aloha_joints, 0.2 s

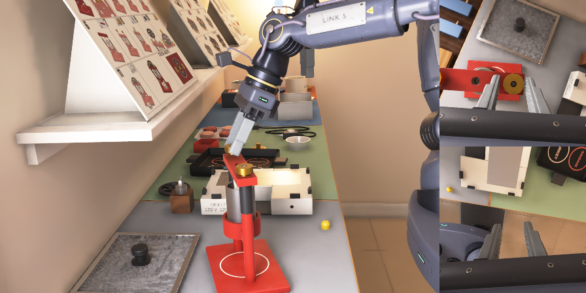R joints -5 7 11 77 -21 101 -2, 401 -248 319, 0 0 -100, 26 -97 0, 32. L joints -36 24 -15 83 -33 62 48, 551 133 239, 44 13 -89, 29 -96 0, 36. Torso joints 478. Base. Camera 430 1012 500, 16 -95 -28, -99 -15 -7
[-0.631, 0.417, -0.266, 1.454, -0.573, 1.075, 0.839, 0.33, -0.079, 0.120, 0.196, 1.347, -0.370, 1.762, -0.041, 0.29, 0.478, 0.000, 0.000, 0.000]

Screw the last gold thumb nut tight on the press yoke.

[-0.555, 0.480, -0.231, 1.309, -0.435, 1.234, 0.717, 0.33, -0.079, 0.120, 0.196, 1.347, -0.370, 1.763, -0.041, 0.29, 0.478, 0.000, 0.000, 0.000]
